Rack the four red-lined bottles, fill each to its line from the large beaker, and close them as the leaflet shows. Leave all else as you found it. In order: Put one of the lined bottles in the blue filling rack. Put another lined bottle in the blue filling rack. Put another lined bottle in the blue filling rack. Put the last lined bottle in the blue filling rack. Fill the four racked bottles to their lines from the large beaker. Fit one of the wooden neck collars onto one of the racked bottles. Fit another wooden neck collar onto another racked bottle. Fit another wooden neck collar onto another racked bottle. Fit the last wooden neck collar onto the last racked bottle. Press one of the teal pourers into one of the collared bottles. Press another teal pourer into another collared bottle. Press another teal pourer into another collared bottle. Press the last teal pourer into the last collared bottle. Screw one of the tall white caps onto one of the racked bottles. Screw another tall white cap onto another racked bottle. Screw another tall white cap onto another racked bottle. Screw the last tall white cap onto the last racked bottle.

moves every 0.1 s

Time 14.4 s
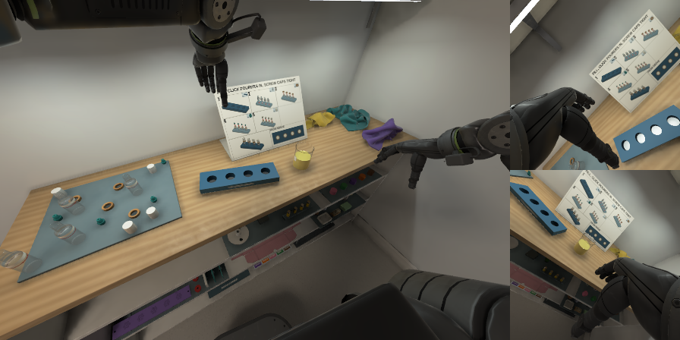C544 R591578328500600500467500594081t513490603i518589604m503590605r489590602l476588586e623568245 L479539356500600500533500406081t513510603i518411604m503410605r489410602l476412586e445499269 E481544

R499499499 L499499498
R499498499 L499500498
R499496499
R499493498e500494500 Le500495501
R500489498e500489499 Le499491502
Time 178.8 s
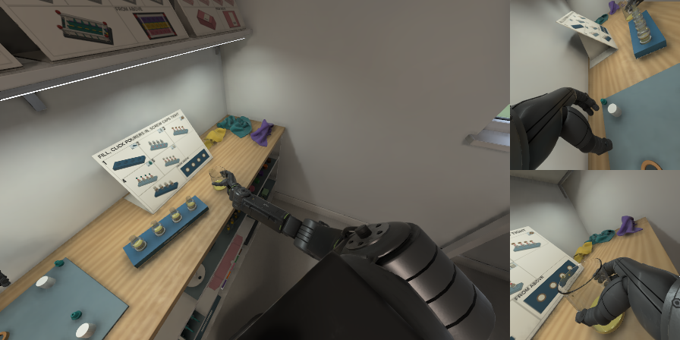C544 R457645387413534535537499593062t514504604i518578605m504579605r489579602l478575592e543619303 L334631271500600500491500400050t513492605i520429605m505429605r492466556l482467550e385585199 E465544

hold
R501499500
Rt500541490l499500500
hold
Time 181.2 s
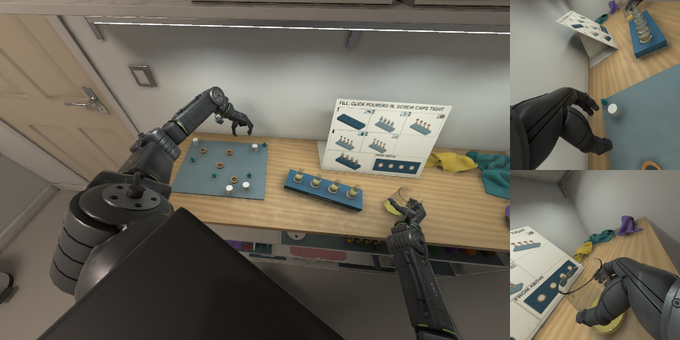C553 R636642323505535594600500495062t513504604i518578605m504579605r489579602l477575592e585616213 L486628401500600500403500476050t513492605i520429605m505429605r492466556l482467550e434582330 E536552

Rt501500500i500500501m500499500r500500501 Lt500496500i500503500m500503500r500500499
Rt500499500i500501500m500501500r500501500l500501500 Lt500499500m501502500r500499500
Rt500499500i500501500m500501500r500501500l500502499 Lt500498500i500502500r500499500
Rt500499500i500501500m500502500r500502500l500503499 Lt500493499i500504500m500504499r500500499l500500499
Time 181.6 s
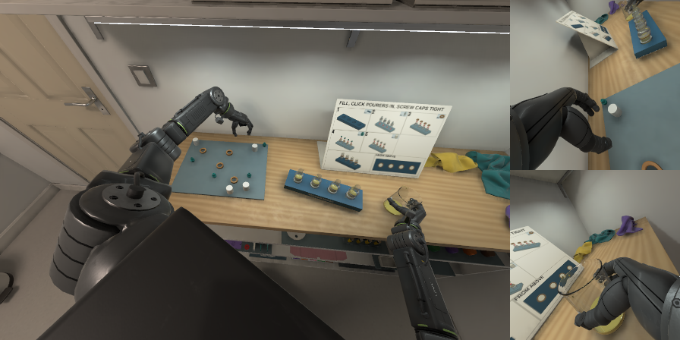C553 R636642323505535594600500495067t513501604i518580605m504581605r489580602l477576591e585616213 L486628401500600500403500476046t513490605i520432605m506431605r492466555l482467550e434582330 E536552

Rt500499500i500502500m500503500r500503500l500503499 Lt500499500i500501500m500501500r500501500l501500500
Rt500491499i500507499m500508500r500507500l500507497
Rt500487498i500508499m500508500l500508496 Lt500502500r500500501l500500501
Rt500490499r500506500 Li500499500
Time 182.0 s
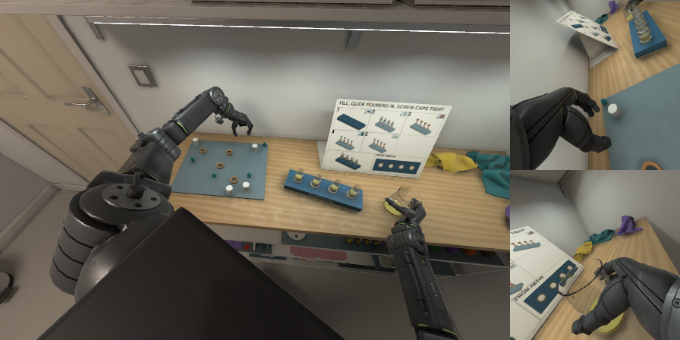C553 R636642323505535594600500495081t513490603i518588604m504589605r489587602l477583588e585616213 L486628401500600500403500476043t513489605i520433605m505432605r492466556l482467550e434582330 E536552

Rl499506497
Rt499500500
hold
R500499497
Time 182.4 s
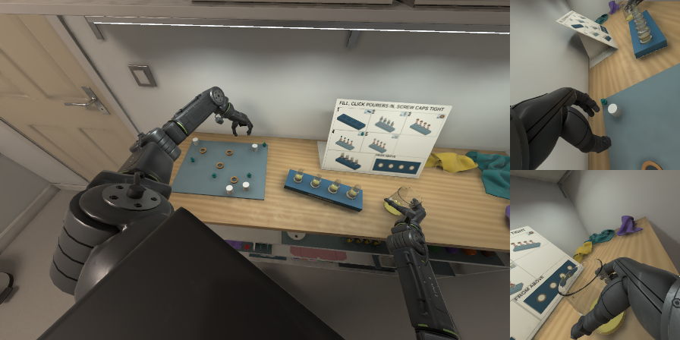C553 R636642323505535594600500495081t513489603i518589604m504590605r489590602l477587586e585616213 L486628401500600500403500476044t513489604i520433605m505432605r492466556l482467550e434582330 E536552

R500498496t500501500
R500497491 L500495498
R499494485 L500487498
R499490474 L499482491
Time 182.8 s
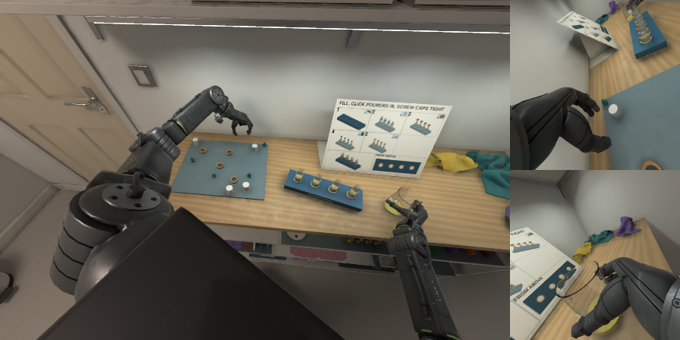C553 R636641320505535594600500495081t513490603i518589604m504590605r489590602l476588586e586616211 L486626401500600500403500476044t513489604i520433605m505432605r492466556l482467550e433582330 E536552

R498485461 L497480480
R496482448e510493445 L495483469
R492481439e509489436 L494488463
R484485435501499500500e498492433 L495493465
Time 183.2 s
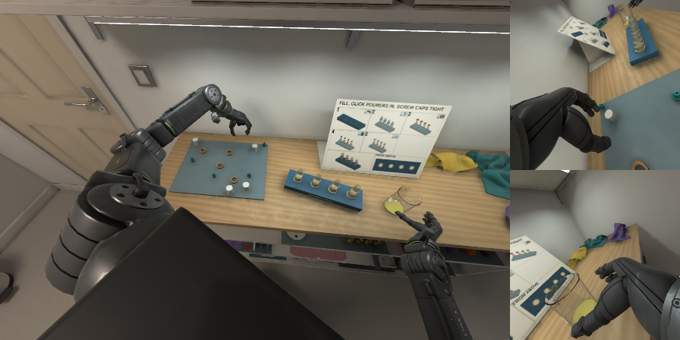C553 R635637308505535594600500495081t513490603i518589604m504590605r489590602l476588586e588614196 L485622395500600501403500475044t513489604i520433605m505432605r492466556l482467550e425580326 E536552

R475492435e483496434 L496497471
R466498437501498500500 L497499479
R461502439e461499440
R458504440501498499500e452499443
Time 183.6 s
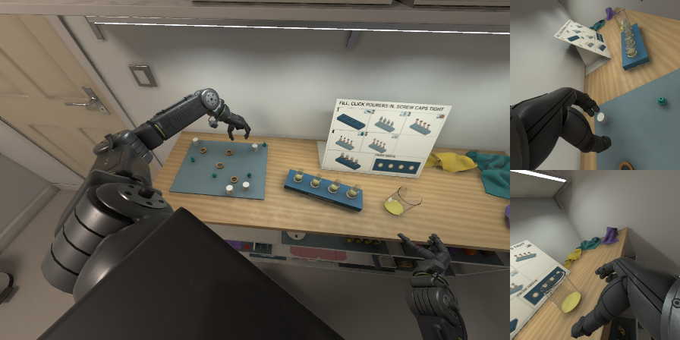C553 R624636286504535594600500496081t513490603i518589604m504590605r489590602l476588586e583613177 L483621387500600500403500476044t513489604i520433605m505432605r492466556l482467550e418578323 E536552

R458506440e448497446
R461506444501498500500e444496452
R465506450e443495460
R471504459e449495470
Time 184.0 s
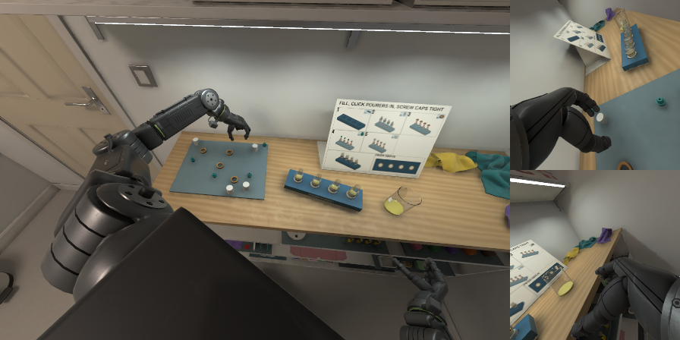C553 R613637270502534594600500498081t513490603i518589604m504590605r489590602l476588586e567612161 L484621387500600500403500476044t513489604i520433605m505432605r492466556l482467550e418578323 E536552

R478504468
R485503478
R492502487
hold
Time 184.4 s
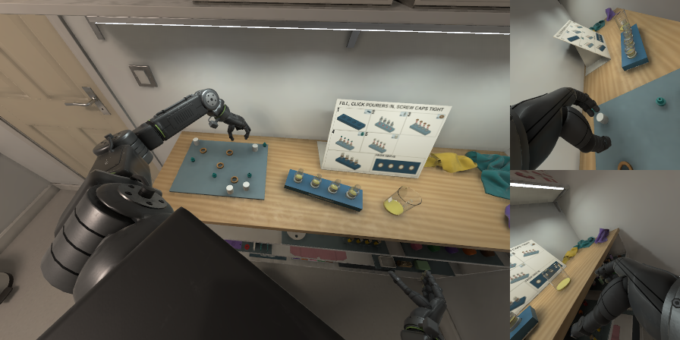C553 R608638264502534594600500498081t513490603i518589604m504590605r489590602l476588586e556610155 L484621387500600500403500476044t513489604i520433605m505432605r492466556l482467550e419578323 E536552

hold
hold
hold
hold
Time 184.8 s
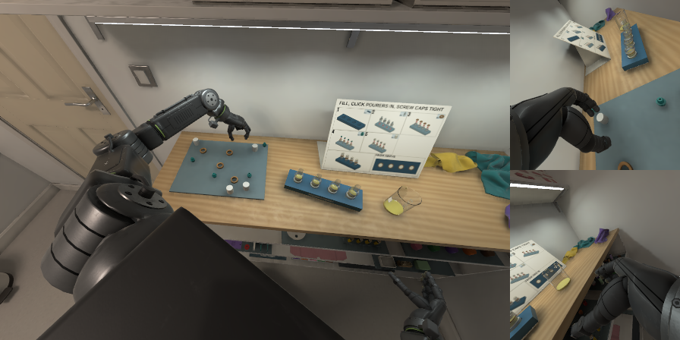C553 R608638263502534594600500498081t513490603i518589604m504590605r489590602l476588586e555610155 L484621387500600500403500476044t513489604i520433605m505432605r492466556l482467550e418578323 E536552

hold
L501500498
L502503495500499500500
L503509488499498501500e498507495
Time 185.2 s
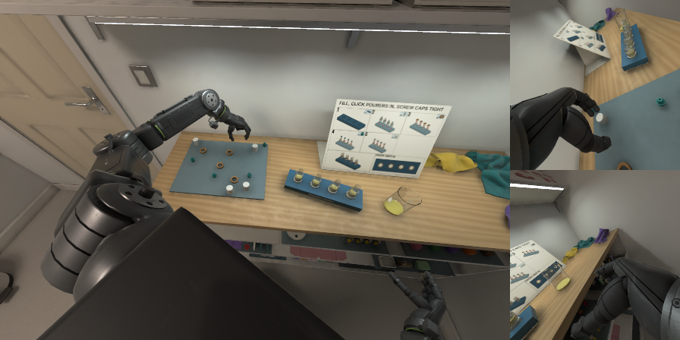C553 R608638263502534594600500498081t513490603i518589604m504590605r489590602l476588586e555610155 L484622387500600500403500475044t513489604i520433605m505432605r492466556l482467550e418578323 E536552

L504516480498496501500e495513490
L505523471497494502500e492519483
L504528463497491502500e488523476
L501529456498489502500e484525470
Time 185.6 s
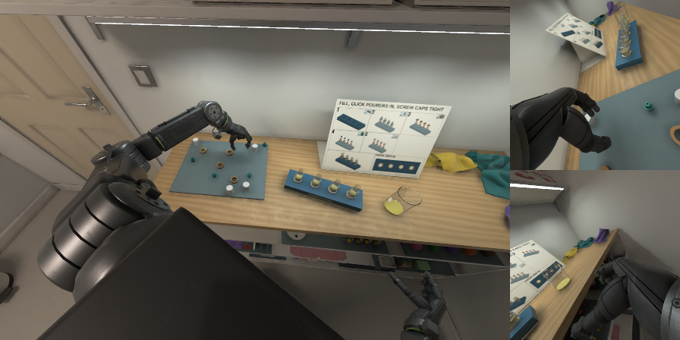C553 R608638263502534594600500498081t513490603i518589604m504590605r489590602l476588586e555610155 L485629378498600497405498469044t513489604i520433605m505432605r492466556l482467550e416583319 E536552

L496527452499486501500e479524463
L492522452500484500500e476522458
L487516454501483499500e475517456
L485509458501484499500e475511457
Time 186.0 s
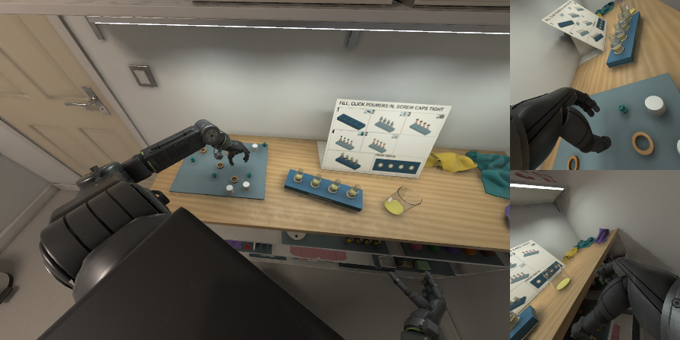C553 R608638264502534594600500498081t513490603i518589604m504590605r489590602l476588586e556610155 L483636365499600497411498454044t513489604i520433605m505432605r492466556l482467550e409590307 E536552

L483504463502485499500
L484500470502487499500
L487498477502490499500e484499473
L491497485502493500500e490497483
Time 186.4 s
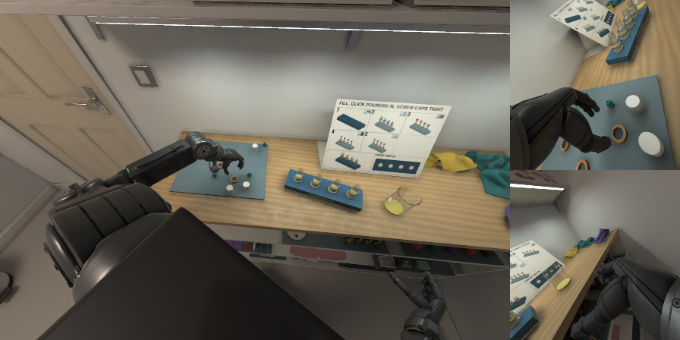C553 R608638264502534594600500498081t513490603i518589604m504590605r489590602l476588586e556610155 L478636356501600500419501442044t513489604i520433605m505432605r492466556l482467550e403592296 E536552

hold
hold
L500500499
hold
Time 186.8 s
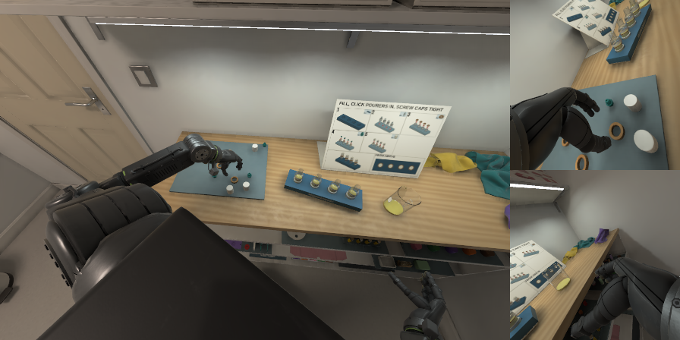C553 R608638264502534594600500498081t513490603i518589604m504590605r489590602l476588586e555610155 L477636355500600501420501440044t513489604i520433605m505432605r492466556l482467550e401591293 E536552

hold
hold
hold
hold
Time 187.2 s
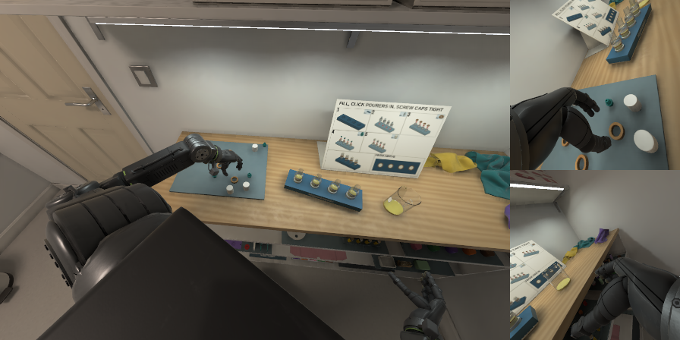C553 R608638264502534594600500498081t513490603i518589604m504590605r489590602l476588586e555610155 L478636355500600501420501440044t513489604i520433605m505432605r492466556l482467550e401591294 E536552

hold
L500500500
hold
hold
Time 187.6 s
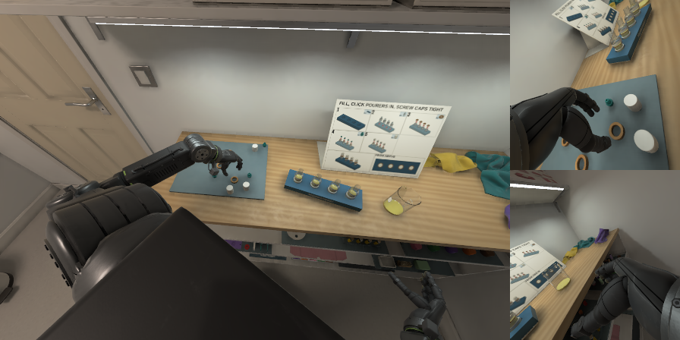C553 R608638264502534594600500498081t513490603i518589604m504590605r489590602l476588586e555610155 L477636355500600501420500440044t513489604i520433605m505432605r492466556l482467550e401591294 E536552

hold
hold
hold
hold
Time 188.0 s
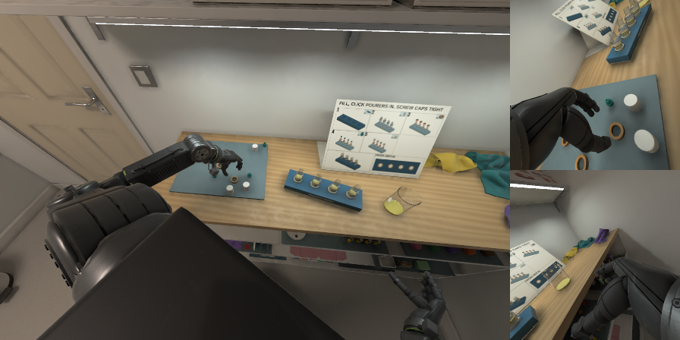C553 R608638264502534594600500498081t513490603i518589604m504590605r489590602l476588586e555610155 L477636355500600501420500440044t513489604i520433605m505432605r492466556l482467550e401591294 E536552

hold
hold
hold
hold
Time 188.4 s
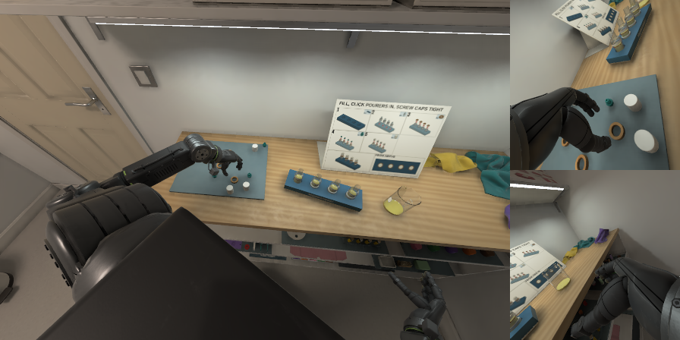C553 R608638264502534594600500498081t513490603i518589604m504590605r489590602l476588586e555610155 L477636355500600501420500440044t513489604i520433605m505432605r492466556l482467550e401591294 E536552

hold
hold
hold
hold
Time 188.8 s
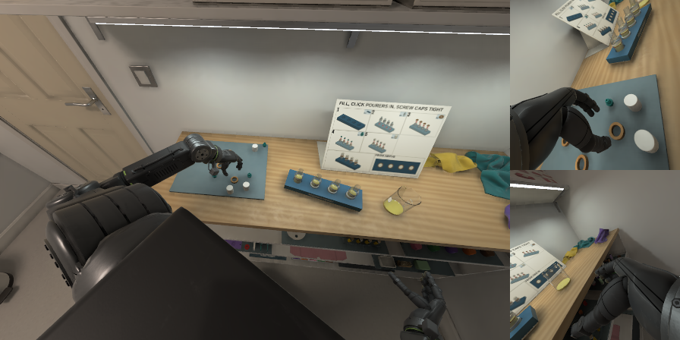C553 R608638264502534594600500498081t513490603i518589604m504590605r489590602l476588586e555610155 L477636355500600501420500440044t513489604i520433605m505432605r492466556l482467550e401591294 E536552

hold
hold
hold
hold
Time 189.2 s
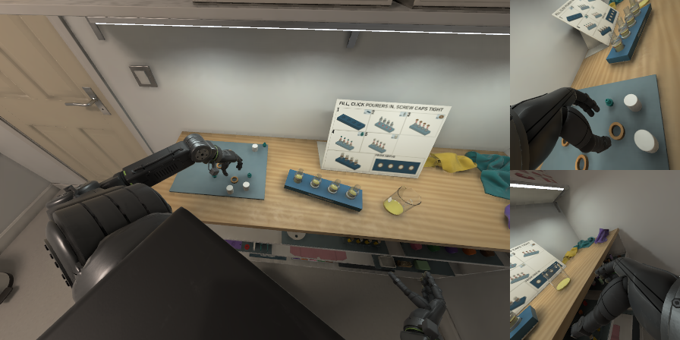C553 R608638264502534594600500498081t513490603i518589604m504590605r489590602l476588586e555610155 L477636355500600501420500440044t513489604i520433605m505432605r492466556l482467550e401591294 E536552

hold
L501506498
L501513498
L502524498499500500500
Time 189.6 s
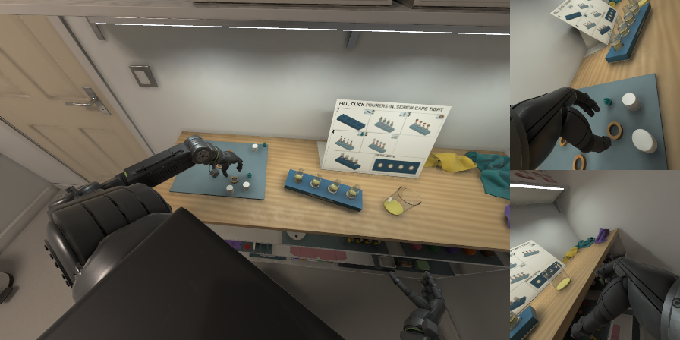C553 R608638264502534594600500498081t513490603i518589604m504590605r489590602l476588586e555610155 L478639355500600500420500440044t513489604i520433605m505432605r492466556l482467550e402592294 E536552

L503531498
L502533498
L502530498
L501522499
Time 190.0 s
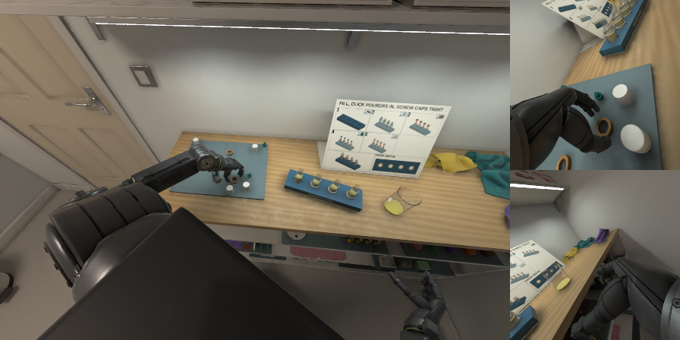C553 R608638264502534594600500498081t513490603i518589604m504590605r489590602l476588586e555610155 L478647354500600499420500440044t513489604i520433605m505432605r492466556l482467550e404595292 E536552

L500514499
L500507499
hold
hold
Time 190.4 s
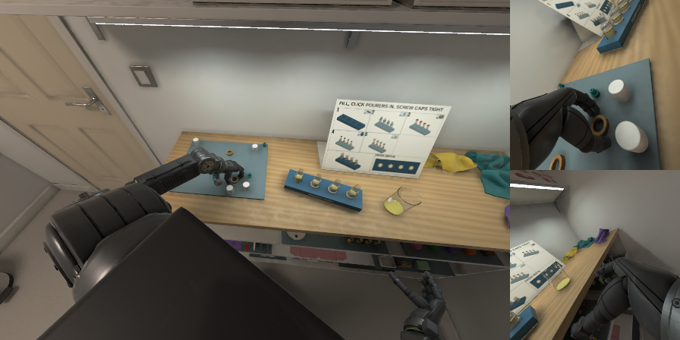C553 R608638264502534594600500498081t513490603i518589604m504590605r489590602l476588586e555610156 L478651354500600500420500440044t513489604i520433605m505432605r492466556l482467550e405597292 E536552

hold
hold
hold
hold
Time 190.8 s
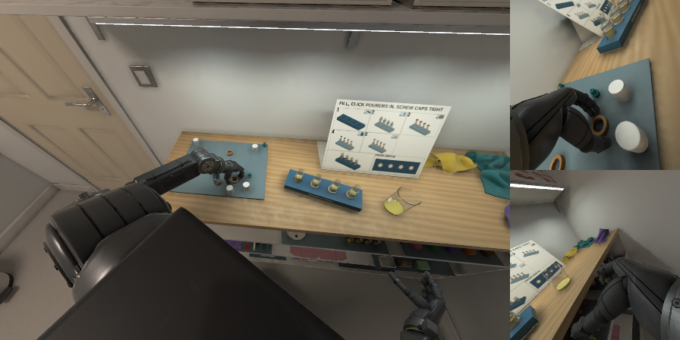C553 R608638264502534594600500498081t513490603i518589604m504590605r489590602l476588586e555610156 L478651354500600500420500440044t513489604i520433605m505432605r492466556l482467550e405597292 E536552

hold
hold
hold
hold
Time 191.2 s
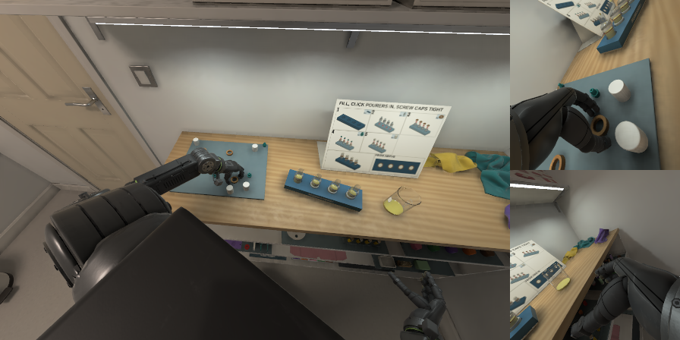C553 R608638264502534594600500498081t513490603i518589604m504590605r489590602l476588586e555610156 L478651354500600500420500440044t513489604i520433605m505432605r492466556l482467550e405597292 E536552

hold
hold
hold
hold
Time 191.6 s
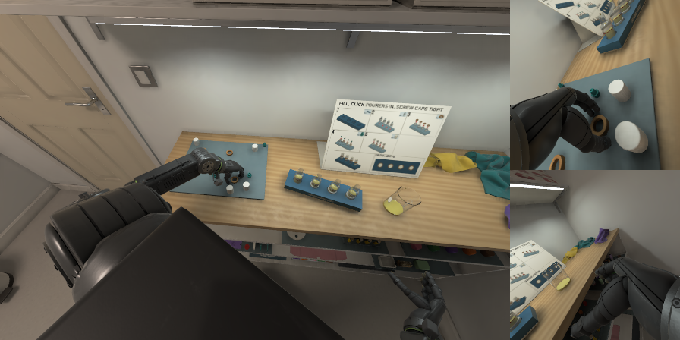C553 R608638264502534594600500498081t513490603i518589604m504590605r489590602l476588586e555610156 L478651354500600500420500440044t513489604i520433605m505432605r492466556l482467550e405597292 E536552

hold
hold
Lm499499500
hold
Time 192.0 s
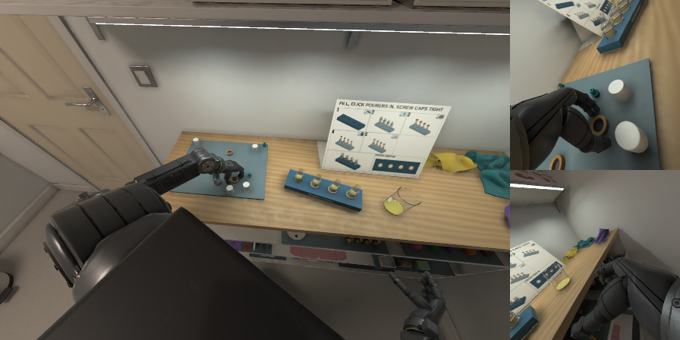C553 R608638264502534594600500498081t513490603i518589604m504590605r489590602l476588586e555610156 L478651354500600500420500440044t513489604i520433605m505432605r492466556l482467550e405597292 E536552

hold
hold
hold
Lm501500500
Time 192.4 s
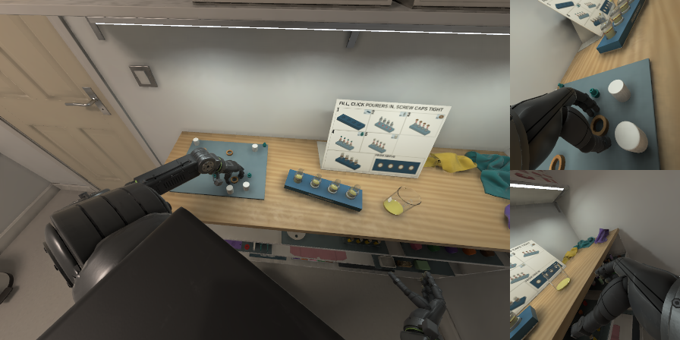C553 R608638264502534594600500498081t513490603i518589604m504590605r489590602l476588586e555610156 L478651354500600500420500440044t513489604i520433605m505432605r492466556l482467550e405597292 E536552

Lt500498500i500502500m501501500
Lt500495500i500505500m501505500
Lm500505500
Lt500495500i500505500m500505500
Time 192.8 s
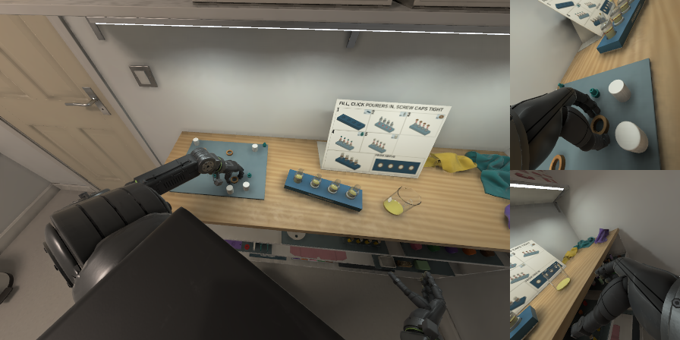C553 R608638264502534594600500498081t513490603i518589604m504590605r489590602l476588586e555610155 L478651354500600500420500440035t513485604i520437605m505436605r492466556l482467550e405597292 E536552

Lt500496500i500505500m500505500
Lt500496500i500505500m500505500
Lt500496500i500505500m500505500
Lt500498500i500505500m500505500
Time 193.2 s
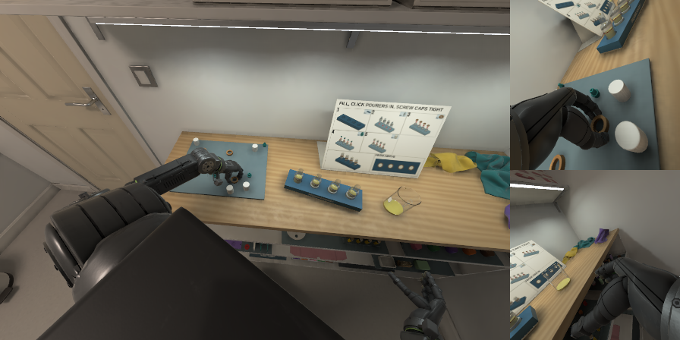C553 R608638264502534594600500498081t513490603i518589604m504590605r489590602l476588586e555610156 L478651354500600500420500440028t513482605i520442606m506440605r492466556l482467550e405597292 E536552

Lt500499500i500501500m500501500
Lt500494499i499502499m500502499r500500499l500500499
Lt500488497i499503498m500504498r500500497l500500498
Lt501486497i499505499m500505498l501500498
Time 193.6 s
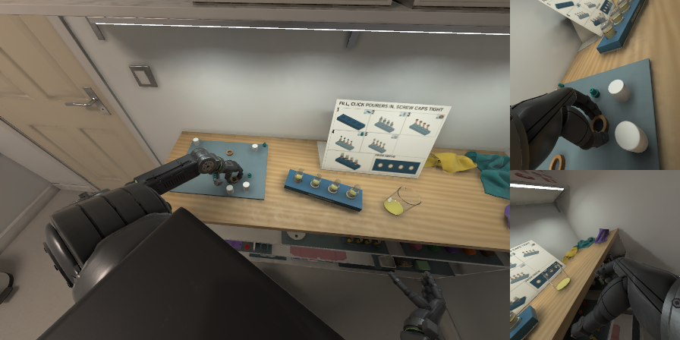C553 R608638264502534594600500498081t513490603i518589604m504590605r489590602l476588586e555610156 L478651354500600500420500440027t513482605i520443605m506441605r492466555l482467550e405597292 E536552

Ll501500498
L501491499500501500500i499506499m499506498r500500498l501500498
L502481499500503500500r500500498
L506466498500506500500t500492499i500504499m500505499r500500498l500500498
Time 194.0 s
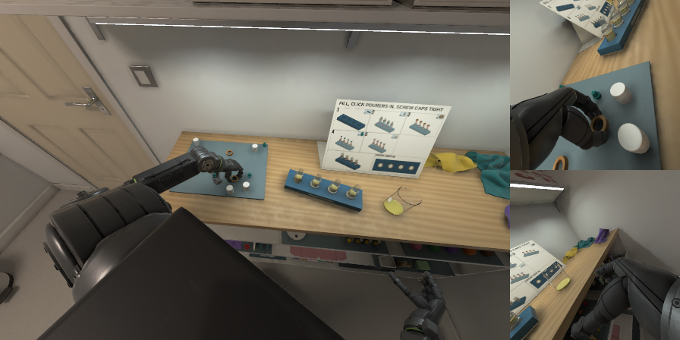C553 R608638264502534594600500498081t513490603i518589604m504590605r489590602l476588586e555610155 L479648354500600499419500441026t513481604i520443605m505441605r492466552l483467547e404596292 E536552

L512455497500509500500r500500498l500500498
L525449494500512500500m500504499r500500498
L538449492500514500500t501490498i499505499m500505499r500500498l500500498
L551455489500516500500t501489497m500505498r500499498
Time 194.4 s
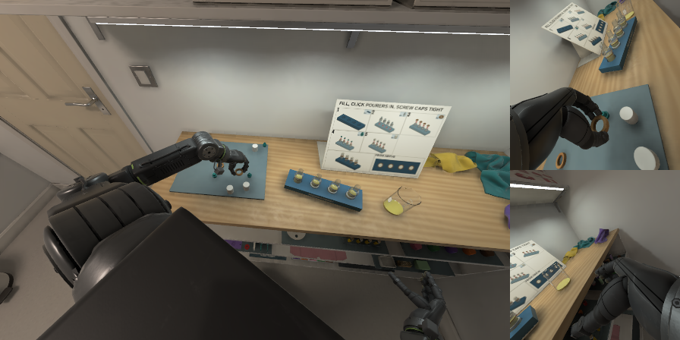C553 R608638264502534594600500498081t513490603i518589604m504590605r489590602l476588586e556610156 L487633353500600500413500452026t513481605i520443605m505441605r492466549l482467545e404590299 E536552

L560463488500516500500t501487497i499506499m500506498l500499498
L567472486500516500500e546519537
L571479486500516499500r499499499e554523536
L573484485500517499500l500499499e557515538
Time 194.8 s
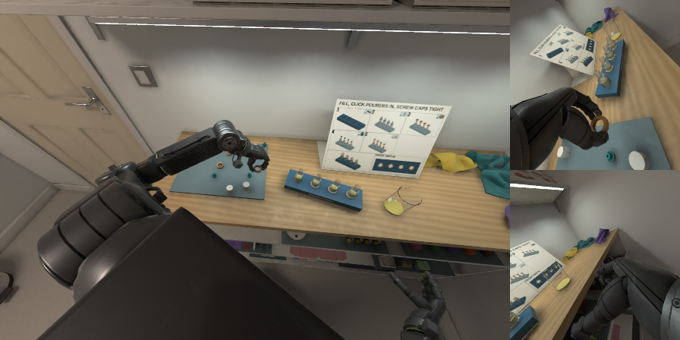C553 R608638264502534594600500498081t513490603i518589604m504590605r489590602l476588586e555610155 L506625349499600500406499467026t513481604i520443606m505441605r492465548l482466543e415593311 E536552

L574486484500517499500e558507538
L574488484501517499500e559499538
L574489484501517499500i499506498r500499499e561493537
L574489484501517499500e563489534
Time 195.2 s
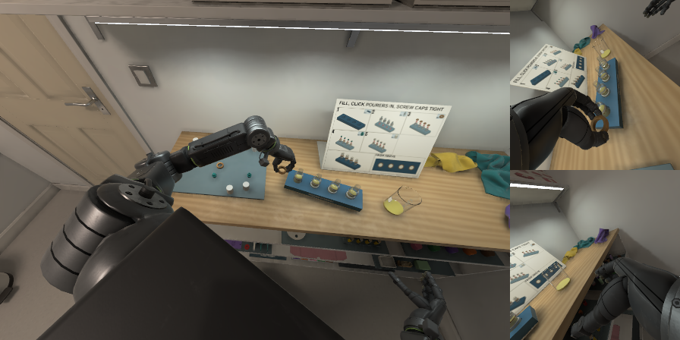C553 R608638264502534594600500498081t513490603i518589604m504590605r489590602l476588586e555610155 L528621344500600500401500484026t513481604i520443605m505441605r491464547l482465542e433595322 E536552

L574489485500516499500e566488529
L574488485500512499500e569491521
L574489485e570488517
L574489484501504499500e570488511
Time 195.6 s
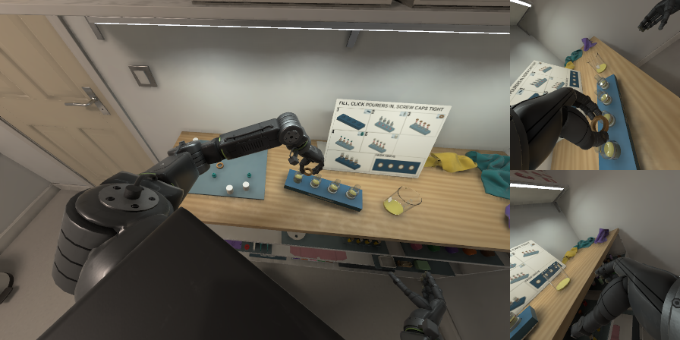C553 R608638263502534594600500498081t513490603i518589604m504590605r489590602l476588586e555610155 L551619340500600499400500496026t513481604i520443605m505441605r491464547l482465542e453592330 E536552

L574489484
L574490484
R499499499 L575492484
L574498484
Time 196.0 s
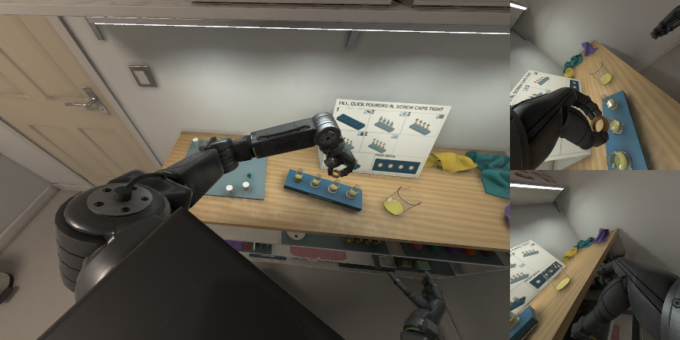C553 R608638263502534594600500498081t513490603i518589604m504590605r489590602l476588586e555610155 L570616336500600500400500497026t513481604i520443605m505441605r491464547l482465542e475589331 E536552

L571504484
L561513486
L548521489
L531525492
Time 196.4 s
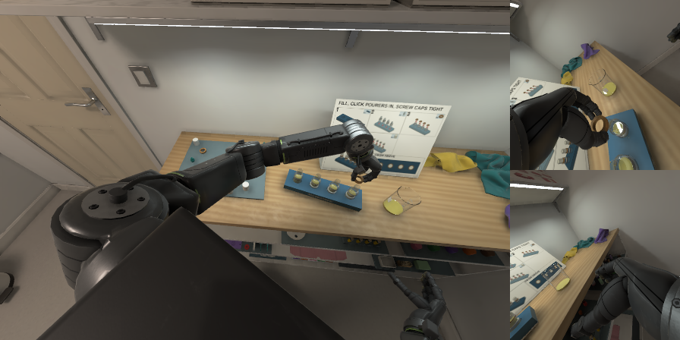C553 R607638263502534594600500498081t513490603i518589604m504590605r489590602l476588586e554610155 L591620332499600499400499497026t513481604i520443605m505441605r491464547l482465542e493586325 E536552

L517525495
L507519497
hold
Lt500492498i500504499m500504498
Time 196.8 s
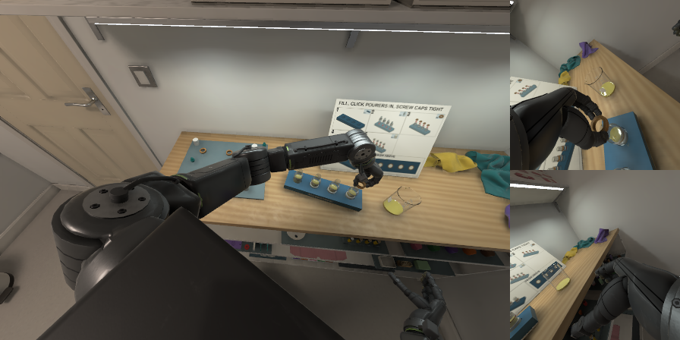C553 R607638263502534594600500498081t513490603i518589604m504590605r489590602l476588586e555610155 L594626331500600500400500497026t513481604i520443605m505441605r491464547l482465542e498588321 E536552

hold
Lm500504499l500500501
hold
hold
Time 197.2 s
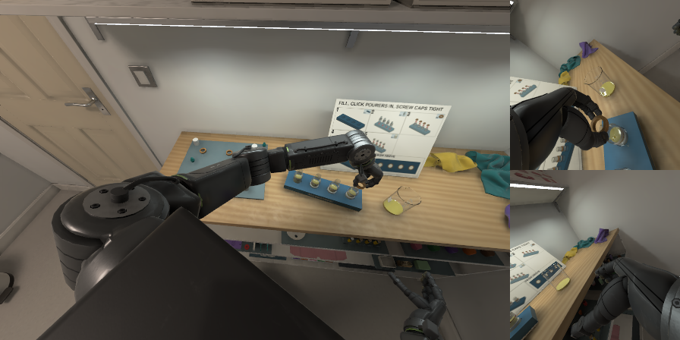C553 R607638263502534594600500498081t513490603i518589604m504590605r489590602l476588586e555610155 L594626331500600500400500497027t513481604i521443605m506441605r491464547l481465543e497588321 E536552

hold
L498499500
L497499500
hold
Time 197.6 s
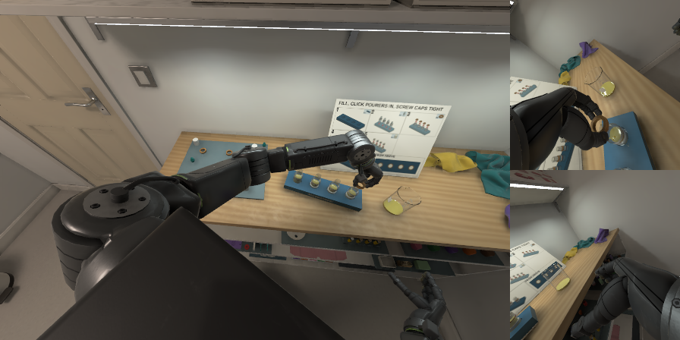C553 R607638263502534594600500498081t513490603i518589604m504590605r489590602l476588586e555610155 L594626331500600500400500497027t513481604i521443605m506441605r491464547l481465543e497588321 E536552

hold
L498499500
hold
hold
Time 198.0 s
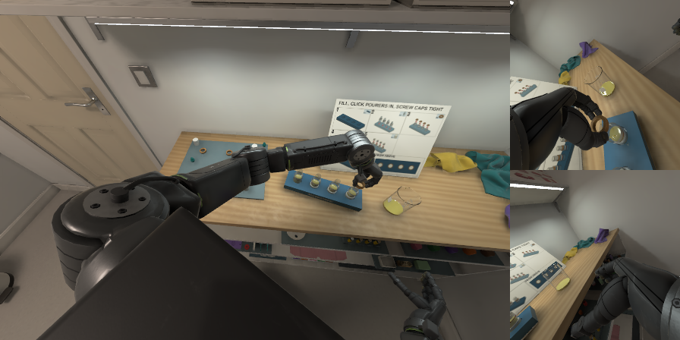C553 R607638263502534594600500498081t513490603i518589604m504590605r489590602l476588586e555610155 L594626331500600500400500497027t513481604i521443605m506441605r491464547l481465543e497588321 E536552

hold
hold
hold
hold
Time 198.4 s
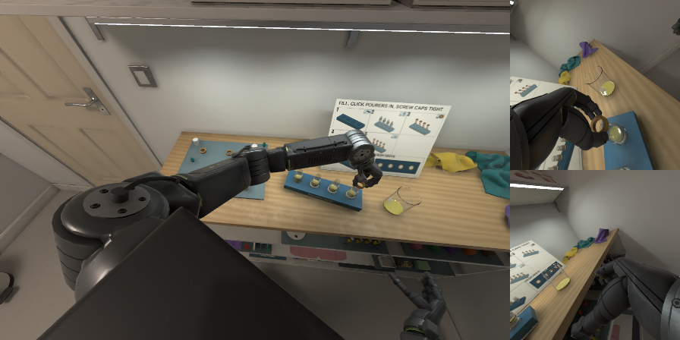C553 R607638263502534594600500498081t513490603i518589604m504590605r489590602l476588586e555610155 L594626331500600500400500497027t513481604i521443605m506441605r491464547l481465543e497588321 E536552

hold
hold
Lt502491499i499504499r500500501
hold
